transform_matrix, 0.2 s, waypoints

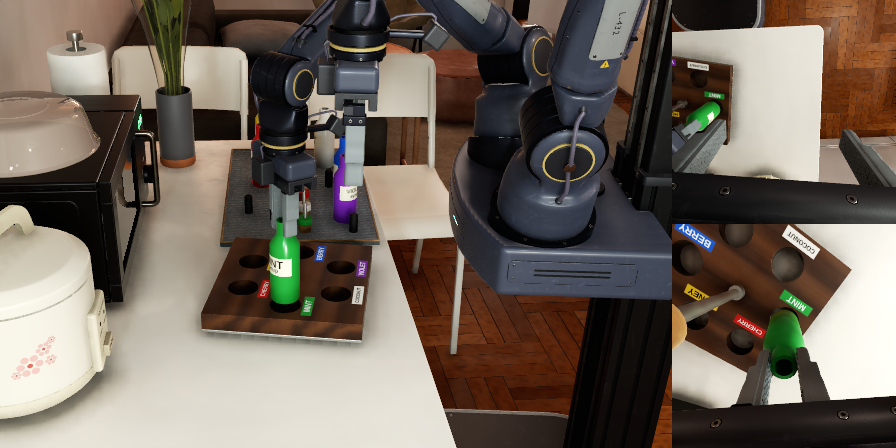R 451 185 917, 0 0 -100, -57 82 0, 24. L 349 383 1109, 0 0 -100, 0 100 0, 110. Base. Camera 348 1308 1474, 2 -90 -44, -100 -3 2
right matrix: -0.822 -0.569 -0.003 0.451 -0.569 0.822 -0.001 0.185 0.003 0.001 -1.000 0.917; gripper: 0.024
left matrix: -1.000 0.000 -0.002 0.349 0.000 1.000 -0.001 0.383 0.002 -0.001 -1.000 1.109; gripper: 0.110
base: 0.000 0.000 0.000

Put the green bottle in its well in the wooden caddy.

right matrix: -0.822 -0.569 -0.002 0.451 -0.569 0.822 -0.001 0.186 0.003 0.001 -1.000 0.910; gripper: 0.017
left matrix: -1.000 0.000 -0.001 0.349 0.000 1.000 0.000 0.383 0.001 0.000 -1.000 1.109
